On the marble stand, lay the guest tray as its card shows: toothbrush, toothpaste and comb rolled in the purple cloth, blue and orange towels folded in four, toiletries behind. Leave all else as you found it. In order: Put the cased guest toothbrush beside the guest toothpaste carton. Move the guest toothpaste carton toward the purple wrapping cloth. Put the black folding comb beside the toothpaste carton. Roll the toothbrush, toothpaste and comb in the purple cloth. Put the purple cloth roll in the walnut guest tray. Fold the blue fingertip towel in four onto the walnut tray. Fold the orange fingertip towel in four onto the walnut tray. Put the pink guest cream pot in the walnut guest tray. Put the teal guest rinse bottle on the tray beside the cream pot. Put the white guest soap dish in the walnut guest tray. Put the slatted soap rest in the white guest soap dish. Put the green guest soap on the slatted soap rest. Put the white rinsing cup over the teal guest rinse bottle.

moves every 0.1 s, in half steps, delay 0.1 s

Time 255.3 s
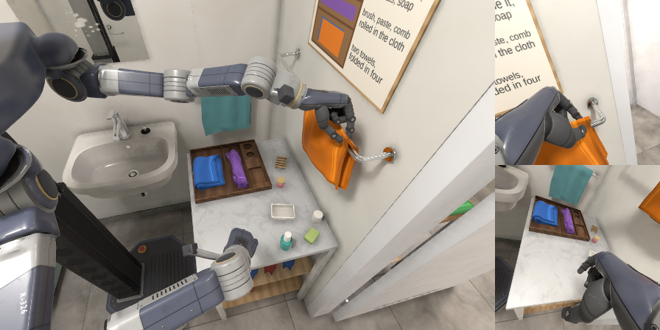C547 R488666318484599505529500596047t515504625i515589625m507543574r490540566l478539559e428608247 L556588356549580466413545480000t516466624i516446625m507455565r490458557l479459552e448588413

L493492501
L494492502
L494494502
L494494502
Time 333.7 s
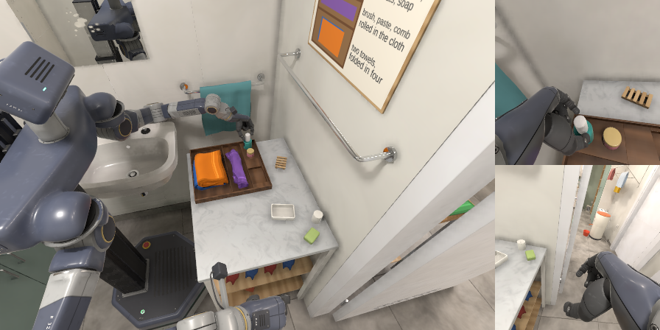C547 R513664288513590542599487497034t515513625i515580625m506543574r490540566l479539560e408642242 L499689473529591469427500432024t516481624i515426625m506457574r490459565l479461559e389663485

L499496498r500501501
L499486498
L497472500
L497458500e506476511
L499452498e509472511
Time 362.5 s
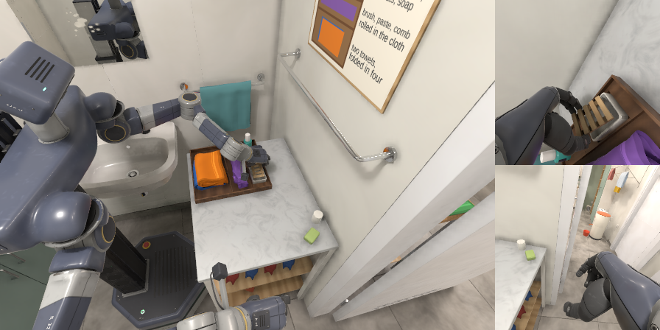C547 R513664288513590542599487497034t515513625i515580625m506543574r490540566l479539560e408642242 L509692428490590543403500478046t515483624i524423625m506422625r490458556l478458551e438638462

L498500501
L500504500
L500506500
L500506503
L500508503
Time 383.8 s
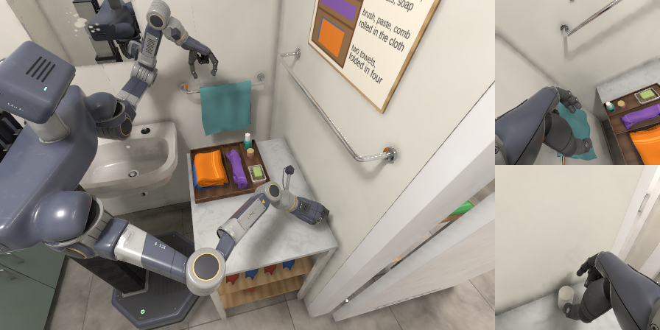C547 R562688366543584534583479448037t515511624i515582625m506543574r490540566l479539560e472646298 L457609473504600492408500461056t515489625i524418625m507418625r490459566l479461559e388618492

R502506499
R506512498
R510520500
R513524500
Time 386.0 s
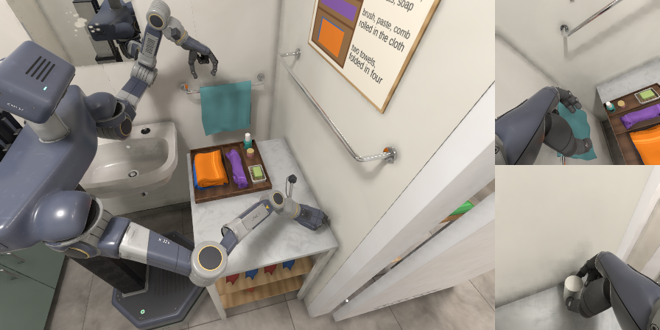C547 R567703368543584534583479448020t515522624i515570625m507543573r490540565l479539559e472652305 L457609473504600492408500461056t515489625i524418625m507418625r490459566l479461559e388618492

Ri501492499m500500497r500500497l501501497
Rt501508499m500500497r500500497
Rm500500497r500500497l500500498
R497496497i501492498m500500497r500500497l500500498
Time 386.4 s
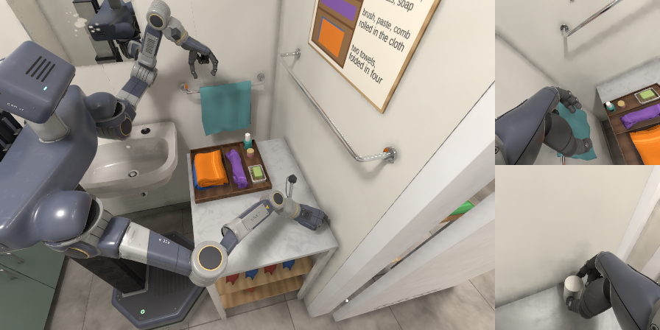C547 R567703368543584534583479448019t515523624i515570626m507543568r490540561l479540555e472652305 L457609473504600492408500461056t515489625i524418625m507418625r490459566l479461559e388618492

R496486498m500500497l500500498
R493472498t501509498m500500497r500501497l500501498
R489454496
R488444494m500501498l500501498
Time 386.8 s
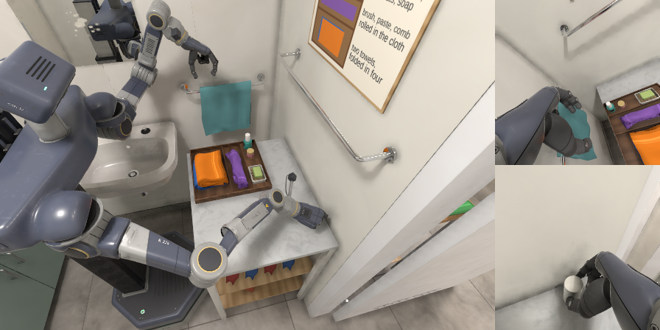C547 R565697368543584534583479448018t515523624i515569625m507543565r490541558l479540553e472650303 L457609473504600492408500461056t515489625i524418625m507418625r490459566l479461559e388618492

R483446495e503474482
R479452499500498500500r500501499l500501499e503476485
R475458507500494500500e501480486
R468462518500490500500
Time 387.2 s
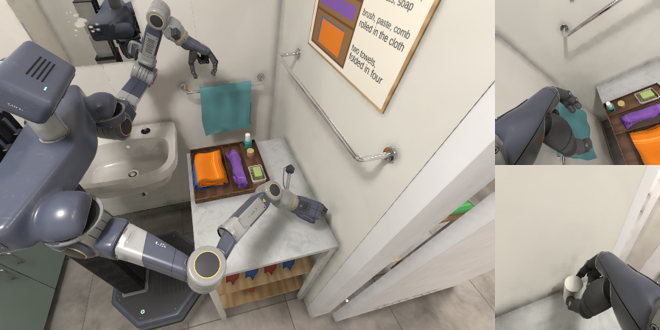C547 R561686368542584535584479449019t515523624i515569625m507544564r490542557l478541551e473645299 L457609473504600492408500461056t515489625i524418625m507418625r490459566l479461559e388618492

R464464529500488500500m500501499r499501499
R462464539500484500500
R460468545500480500500
R457472552500478500500e505484506
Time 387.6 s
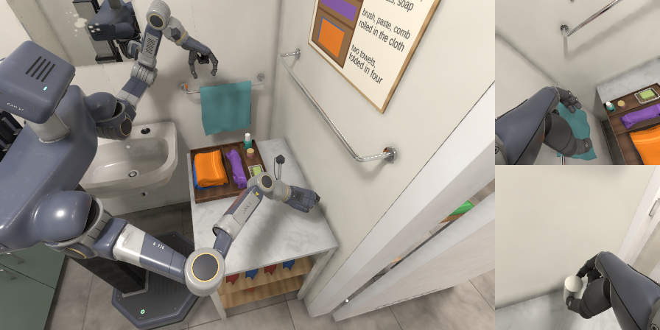C547 R553679377538584539589479460019t515523624i515569625m507545563r490542556l478542551e473643297 L457609473504600492408500461056t515489625i524418625m507418625r490459566l479461559e388618492

R455472559500478500500e506482511
R453474563500476500500e506486513
R452478567501476502500e506490521
R453480569500476500500e506492523
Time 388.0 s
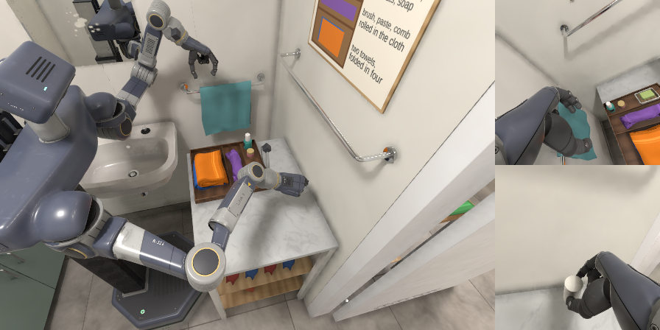C547 R543674391530584545595479476019t515523624i515569625m507545563r490542556l478542551e474639300 L457609473504600492408500461056t515489625i524418625m507418625r490459566l479461559e388618492

R454482568500476500500e507492528
R456486566500478500500e507492531
R456488564502480499500e506494533
R459490561503482500500
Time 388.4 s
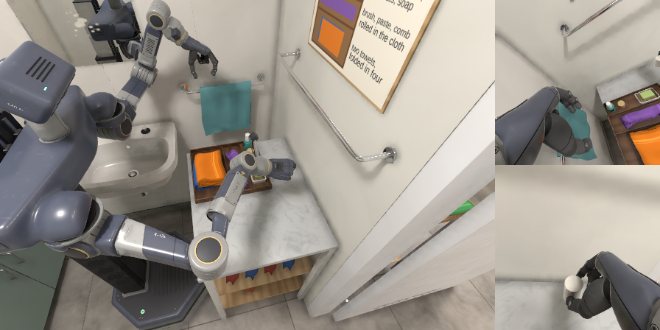C547 R533671406523584550597479492019t515523624i515569625m507545563r490542556l478542551e475638306 L457609473504600492408500461056t515489625i524418625m507418625r490459566l479461559e388618492

R461494557501484502500
R463496556500484500500
R461496557500484500500e502498534
R461496557500484500500e502494537
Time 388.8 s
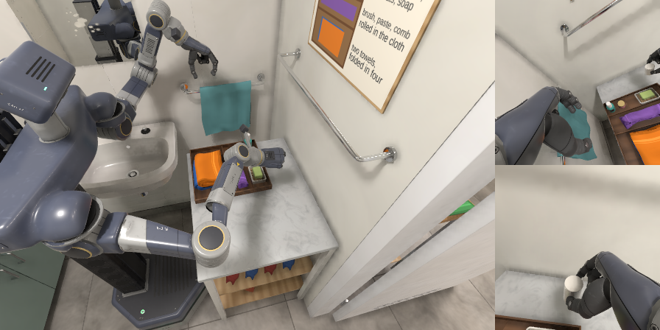C547 R525670419516584552598479504019t515523624i515569625m507545563r490542556l478542551e476638314 L457609473504600492408500461056t515489625i524418625m507418625r490459566l479461559e388618492

R461496557502484499500e501494540
R461496560502486499500e500496544
R459496561500486500500e498498548
R459496561500486500500e495502545
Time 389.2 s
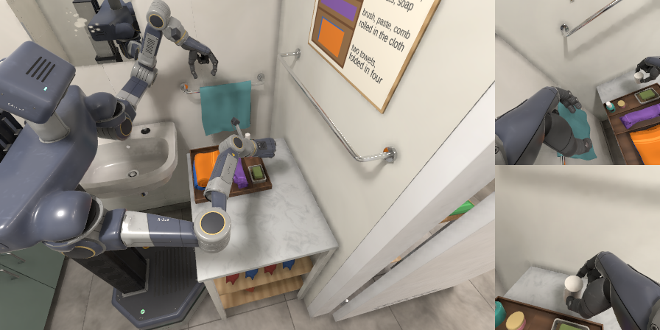C547 R516670433510584554597479515019t515523624i515569625m507545563r490542556l478542551e476636323 L457609473504600492408500461056t515489625i524418625m507418625r490459566l479461559e388618492

R461498560500486500500e494502546
R464498560500486500500e492498548
R467496560502488499500e490496552
R468496559502490499500e488494556
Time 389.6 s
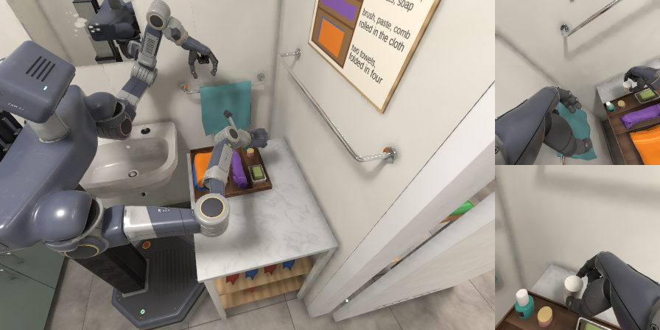C547 R508670447505584554595479525019t515523624i515569625m507545563r489542556l478542551e474636333 L457609473504600492408500461056t515489625i524418625m507418625r490459566l479461559e388618492

R470498558500492500500
R472498558500494500500
R474496557502496499500
R477500554
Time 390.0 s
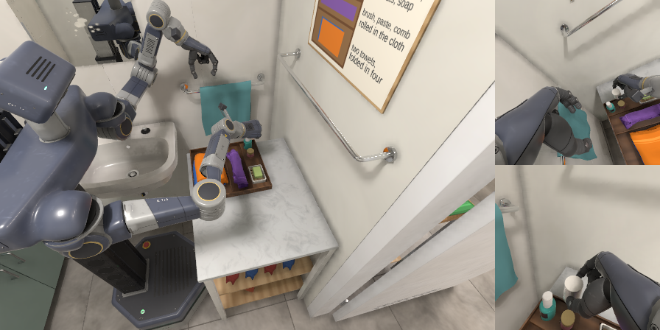C547 R502670461502584554593479529019t515523624i515569625m507545563r490542556l478542551e470636345 L457609473504600492408500461056t515489625i524418625m507418625r490459566l479461559e388618492

R482512548500498500500
R486522540e475506546
R491526530e478508536
R494522521e483506527
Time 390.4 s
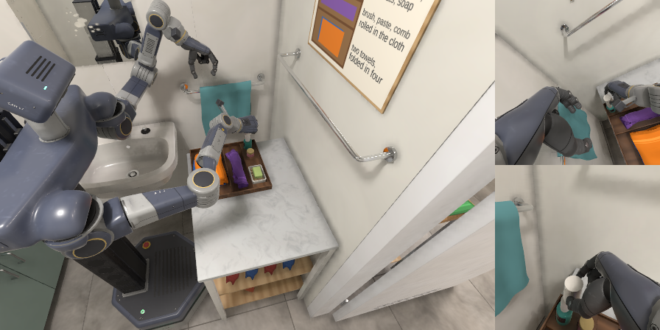C547 R499674470501584554593479530019t515523624i515569625m507545563r489542556l478542551e465637355 L457609473504600492408500461056t515489625i524418625m507418625r490459566l479461559e388618492

R495512509
hold
hold
hold
hold
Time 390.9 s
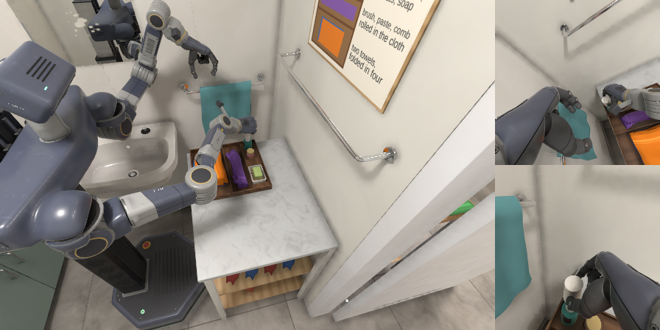C547 R499676472501584554593479530019t515523624i515569625m507545563r490542556l478542551e464637357 L457609473504600492408500461056t515489625i524418625m507418625r490459566l479461559e388618492

hold
R499500496
R501504494
R501508494
R499510496
R497512497
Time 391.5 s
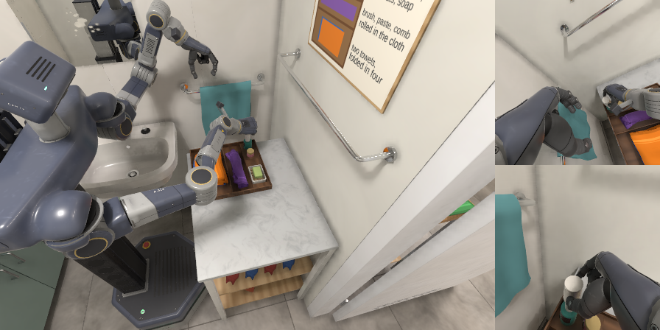C547 R499677471501584554593479530019t515523624i515569625m507545563r490542556l478542551e464638356 L457609473504600492408500461056t515489625i524418625m507418625r490459566l479461559e388618492

R497516497
R497516497
R497516497
R497514497
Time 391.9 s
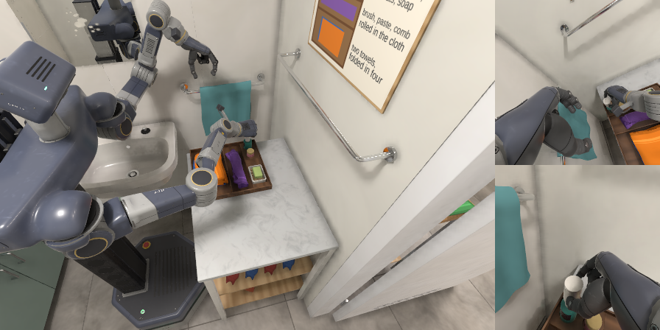C547 R499681471501584554593479530019t515523624i515569625m507545563r490542556l478542551e464641357 L457609473504600492408500461056t515489625i524418625m507418625r490459566l479461559e388618492

R497512497
R500510497
R499506498
R497502497
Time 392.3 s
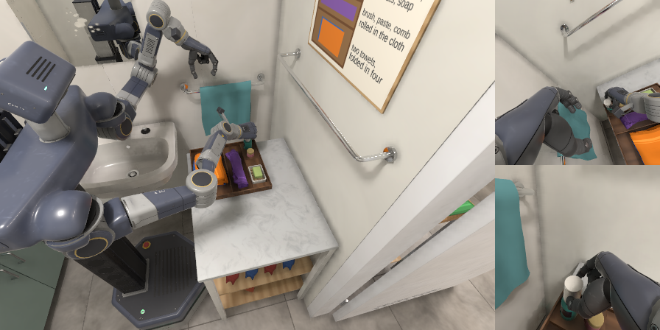C547 R499684471501584554593479530019t515523624i515569625m507545563r490542556l478542551e463642357 L457609473504600492408500461056t515489625i524418625m507418625r490459566l479461559e388618492

Rt502508499r500501500
hold
hold
hold
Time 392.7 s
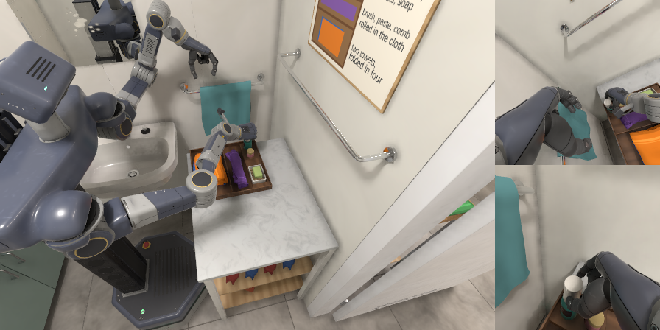C547 R499684471501584554593479530020t516523625i515569625m507545563r490543556l478542551e463642357 L457609473504600492408500461056t515489625i524418625m507418625r490459566l479461559e388618492

hold
R497500497
R497502497
R499504498
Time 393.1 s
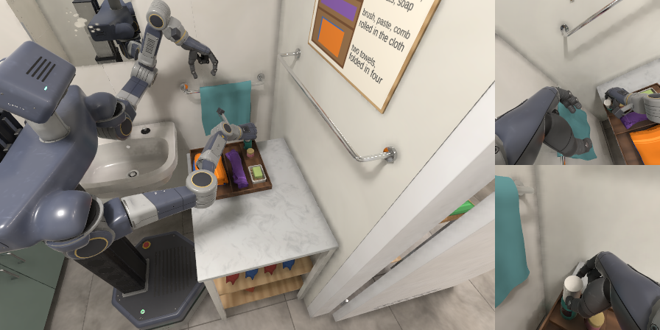C547 R499685471501584554593479530020t516523625i515569625m507545563r490543556l478542551e463642357 L457609473504600492408500461056t515489625i524418625m507418625r490459566l479461559e388618492

R499506498
R497506497
hold
R499500496
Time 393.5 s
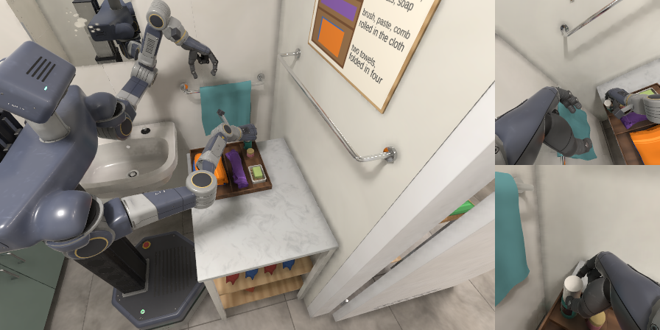C547 R499686471501584554593479530020t516523625i515569625m507545563r490543556l478542551e463643357 L457609473504600492408500461056t515489625i524418625m507418625r490459566l479461559e388618492

R497500497
hold
Rt500509498
hold
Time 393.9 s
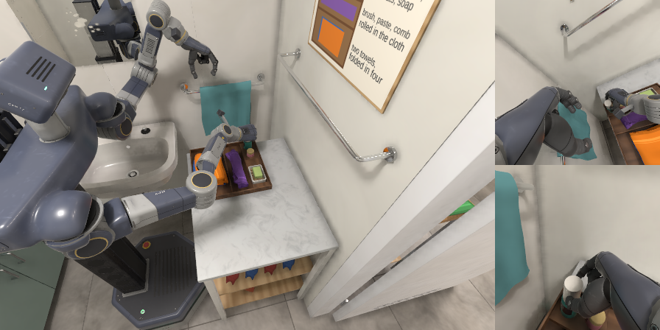C547 R499686471501584554593479530020t516523625i515569625m507545563r490543556l478542551e463643357 L457609473504600492408500461056t515489625i524418625m507418625r490459566l479461559e388618492

hold
hold
R500500497
hold
hold
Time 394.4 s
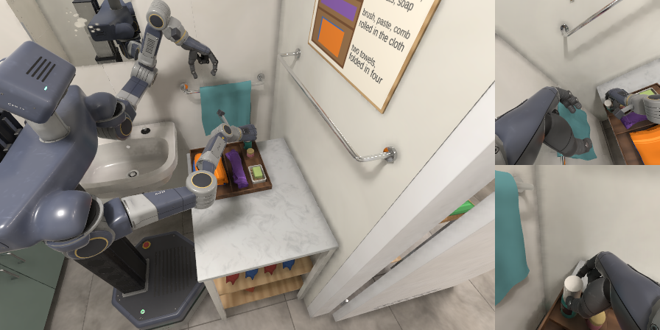C547 R499687471501584554593479530019t516523624i515569625m507545563r490543556l478542551e463643357 L457609473504600492408500461056t515489625i524418625m507418625r490459566l479461559e388618492

R497498497
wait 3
Rt500504499i500496499
Rt500499500i500499500
Rt500499500i500502500
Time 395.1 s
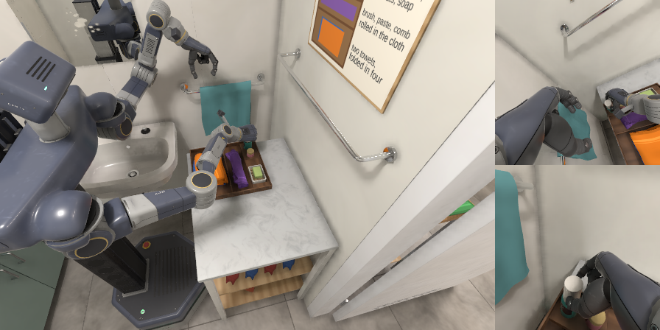C547 R499687471501584554593479530021t516522624i515570625m507545563r490543556l478542551e463643357 L457609473504600492408500461056t515489625i524418625m507418625r490459566l479461559e388618492

Rt500498500i500503500
Rt500497500i500504500
Rt500492500i500508500m500499503r500499502l500499501
Rt500492500i500508500m500499506r500500504l500499503
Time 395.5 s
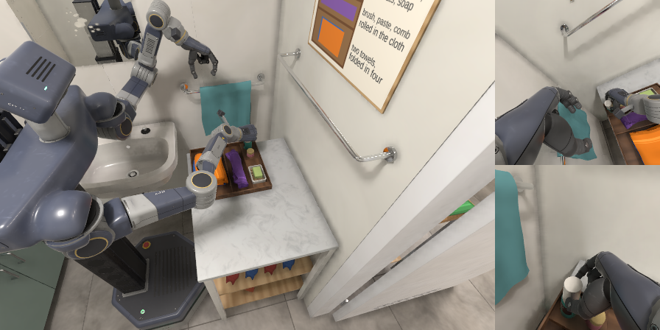C547 R499687471501584554593479530026t516518624i515574625m507545563r490543556l478541551e463643357 L457609473504600492408500461056t515489625i524418625m507418625r490459566l479461559e388618492

Ri500507500r500498506
Rm500500506r500499503l501499506
Rm500500505r500497504
Rm500499505r500498503l500500503
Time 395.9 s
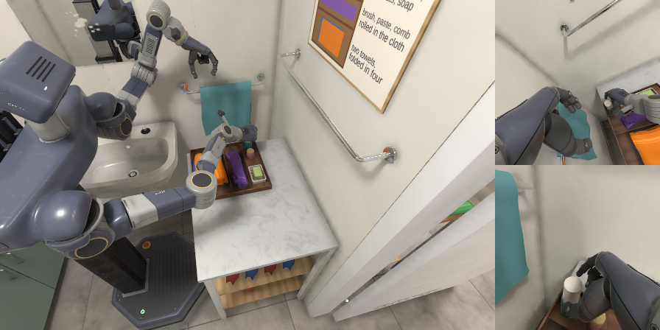C547 R499687471501584554593479530035t516513624i515581625m507544571r490541562l478540557e463643357 L457609473504600492408500461056t515489625i524418625m507418625r490459566l479461559e388618492

Rr500499503l500500502
Rr500500502
hold
Rr500501501
Rl501499501
hold
R497490497
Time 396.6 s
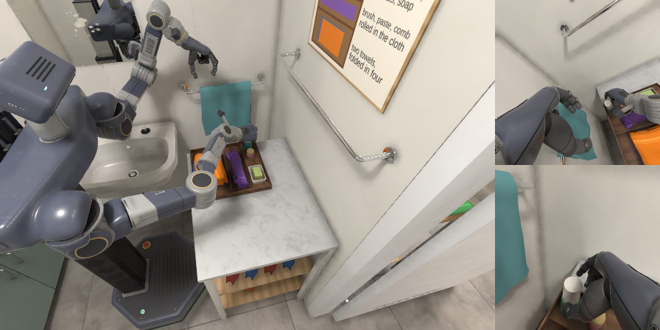C547 R499687471501584554593479530035t515512624i515581625m507543574r490540566l479539560e463643357 L457609473504600492408500461056t515489625i524418625m507418625r490459566l479461559e388618492

R497478497
R499464496
R498452494e506476495
R498446488e511468494
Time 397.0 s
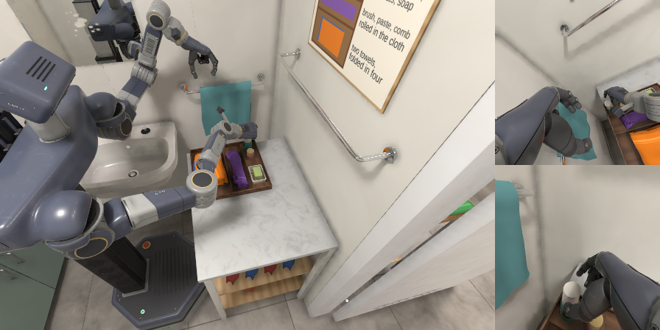C547 R499680471501584554593479530035t515512624i515581625m507543574r490540566l479539560e464640356 L457609473504600492408500461056t515489625i524418625m507418625r490459566l479461559e388618492

R496448480498500501500
R496454467494502502500
R491456454491502502500
R488460440488502504500
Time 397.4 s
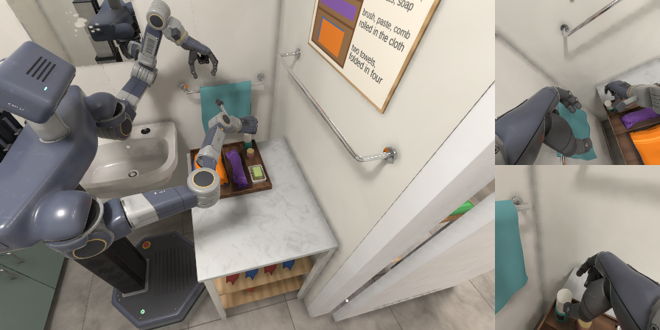C547 R498670464501586551594481530035t515512624i515581625m507543574r490540566l479539560e468634351 L457609473504600492408500461056t515489625i524418625m507418625r490459566l479461559e388618492

R486462432487502506500
R485466427485502507500e520468455
R485470427485500507500e516470453
R486472429485500507500e514476457
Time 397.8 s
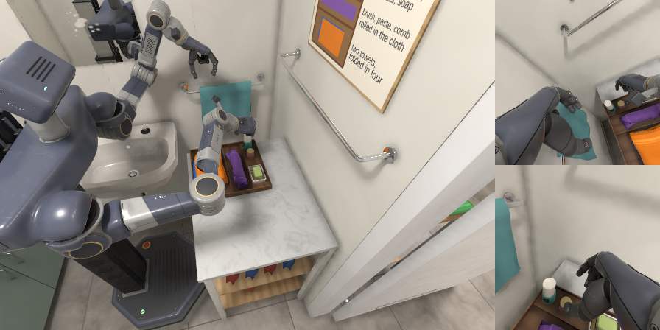C547 R496663449498591542595488530035t516512624i515581625m507543574r490540566l479539560e473628340 L457609473504600491408500461056t515489625i524418625m507418625r490459566l479461559e388618492

R486474432487500506500e511478460
R486476434488500504500e510476458
R487478436488500504500
R488476435489500506500
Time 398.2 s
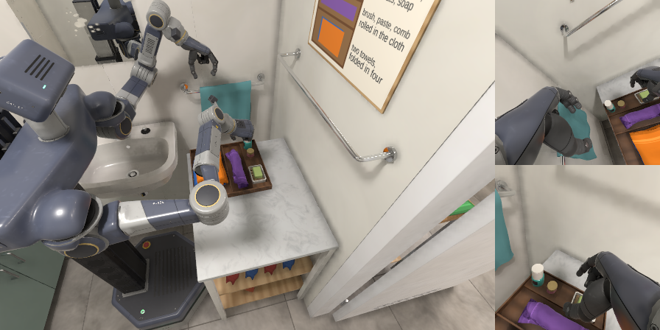C547 R493658435495594534595494530035t516512624i515581625m507543574r490540566l479539560e475623331 L457609473504600492408500461056t515489625i524418625m507418625r490459566l479461559e388617492

R487480433489500506500
R487480433489500506500
R486480434489498506500e500478456
R487482433489498506500
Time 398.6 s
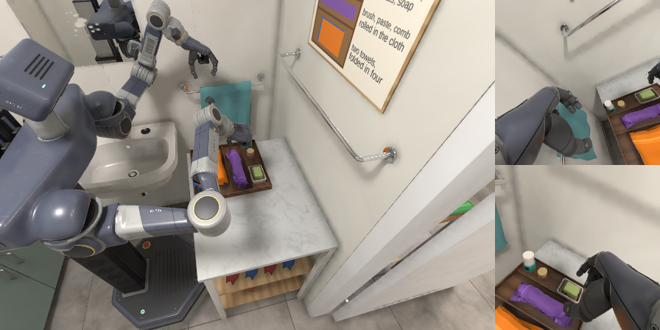C547 R490654420491596527595500531035t516512624i515581625m507543574r490540566l479539560e476620320 L457609473504600492408500461056t515489625i524418625m507418625r490459566l479461559e388618492

R487484433489500506500
R487486436491500505500
R487490439491500505500
R489494448493500503500
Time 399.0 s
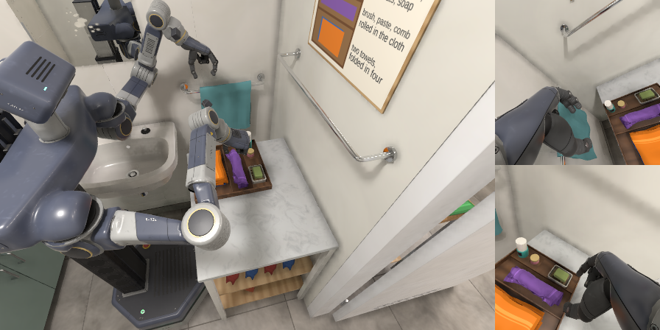C547 R488651406488597520595506531035t516512624i515581625m507543574r490540566l479539560e476618311 L457609473504600492408500461056t515489625i524418625m507418625r490459566l479461559e388618492

R491496461495500504500
R496498475497500503500e498496481
R498498488
hold
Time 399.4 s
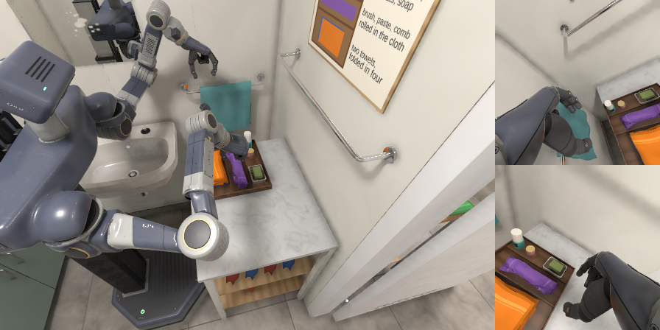C547 R487651401486597518595508530035t516512624i515581625m507543574r490540566l479539560e475618307 L457609473504600492408500461056t515489625i524418625m507418625r490459566l479461559e388618492

hold
R497498484t499492500i500508500 L496498495t500509500i500491500m500491500
R496496470502500499500t499483500i500517500 Lt500517500i500483500m500483500
R496492454t500480500i500519500 L494498492t500520499i500478499m500478500
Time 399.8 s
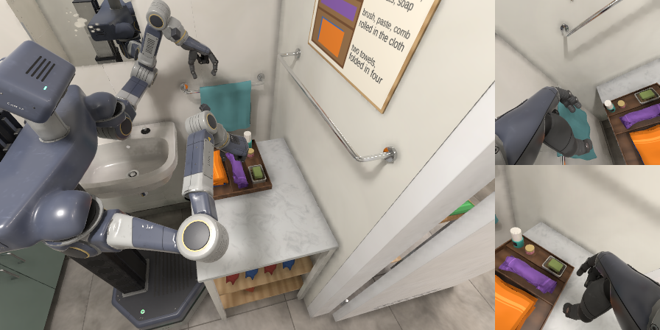C547 R487650398486597518595508530046t515505625i515589626m507543574r490540566l479539560e475618304 L457609473504600491408500461073t515497625i524409626m507410625r490459566l479461559e388618492

R496490441502500496500t500482498i500513499 L492498491t500516498m500484500
R495490430502500496500i500508498e482504430 L492498491t500508498e494496499
R495490424502500496500e475506425 L492498491500502500500e486492501
R494490423503500497500t500499500e471512423 L492498491
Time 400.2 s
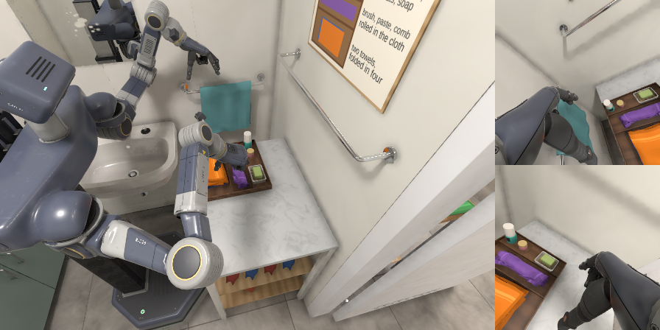C547 R486648384489598519595504530069t515488623i515601625m507543574r490540566l479539560e471619290 L456609472504600492408500461096t515512623i524394624m507394626r490459566l479461559e386617492

R494490423505500496500 L491498492
R497490423502500496500 L494498492
R497490423502500496500 L494498492
R495490424502500496500e454520434 L492500491500502500500
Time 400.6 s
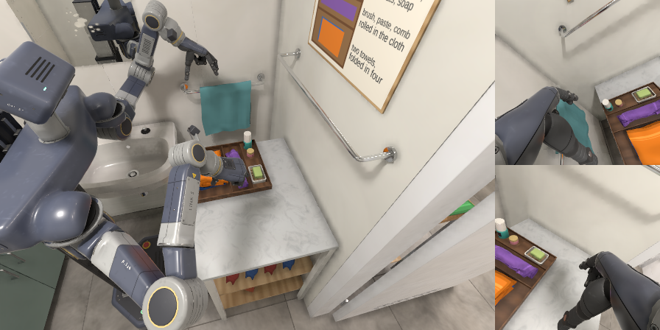C547 R486646367493597522595500530070t515488623i515602625m507543574r490540566l479539560e463624273 L454609470503600492408500462096t515512623i524394624m507394626r490459566l479461559e386617492

R494490423502500496500e449524433 L491500492
R494488423502500496500e447528440 L491498492
R495490424503498497500e443532446 L491498492
R495490424503498497500e439530449 L491498492502502499500
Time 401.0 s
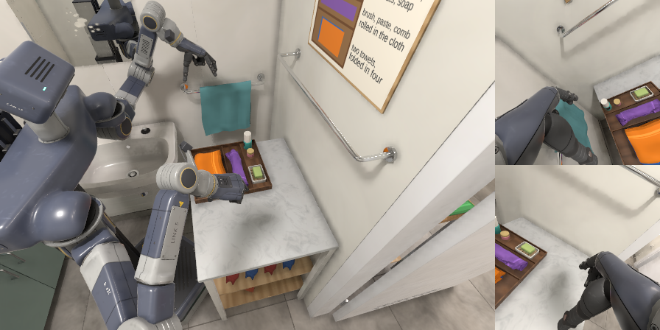C547 R485644351495597524595497531070t515488623i515602625m507543574r490540566l479539560e451630260 L453609469503600491407500462096t515512623i524394624m507394626r490459566l479461559e385617492

R495490424502500496500e440536454 L492498493
R495490424502500496500e440538461 L492500493
R495490424502500496500e442538470 L492500493
R495488430502500496500e443530474 L494498492
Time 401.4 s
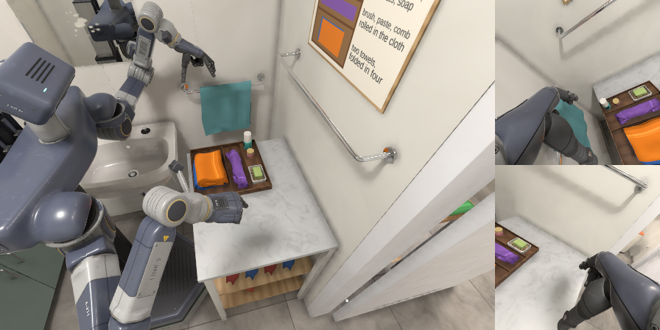C547 R485642334499597526595493531070t515488623i515602625m507543574r490540566l479539560e437638251 L452609468504600492407501463096t515512623i524394624m507394626r490459566l479461559e385617492

R494492438503500497500 L492498493
R497494451 L493500495500502500500
R498496466502500499500
R499496483
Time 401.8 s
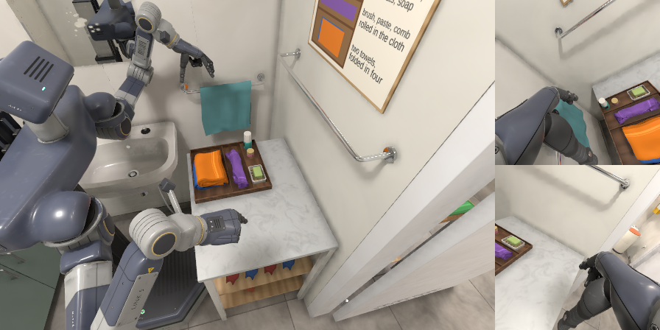C547 R484641323500596528595491531070t515488623i515602625m507543574r490540566l479539560e429643248 L451609466504600492407501464096t515512623i524394624m507394626r490459566l479461559e385617493

L497498500
hold
hold
hold
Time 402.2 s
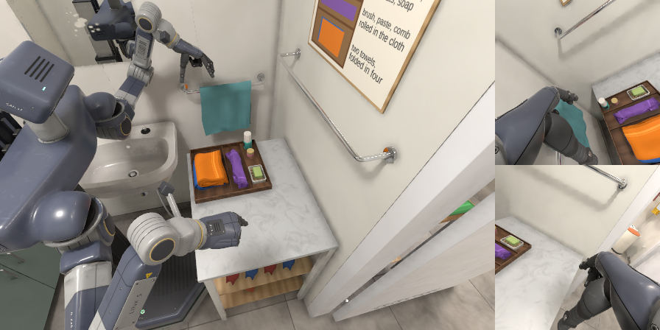C547 R484640323500596528595491531070t515488623i515602625m507543574r490540566l479539560e428644248 L451609467504600492407501464096t515512623i524394624m507394626r490459566l479461559e385617493

R497500500
hold
R497500500
hold
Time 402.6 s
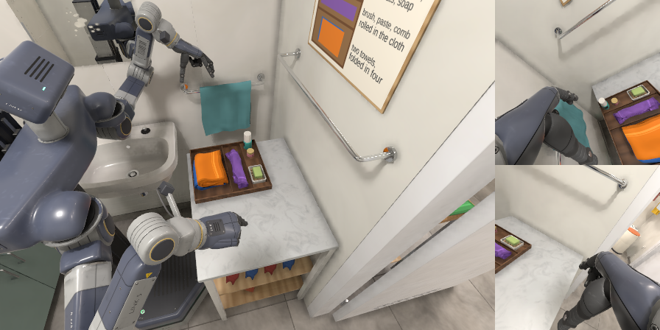C547 R484641323500596528595491531070t515488623i515602625m507543574r490540566l479539560e428644248 L451609467504600492407501464096t515512623i524394624m507394626r490459566l479461559e385617493

R498500501
hold
R497500500
done
